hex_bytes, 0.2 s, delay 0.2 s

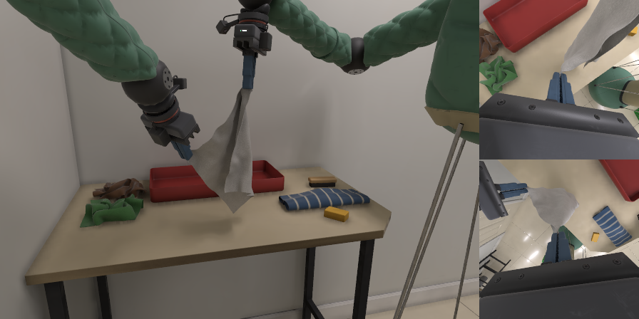R 19 48 803, -8 99 -13, 34 15 93, 2. L -123 197 734, 21 80 56, 84 15 -52, 2. Base. Camera 417, 0 28 96, 100 0 0

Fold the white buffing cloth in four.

6F07E28508007DD741FFF84088678774E72A900FFF800800800
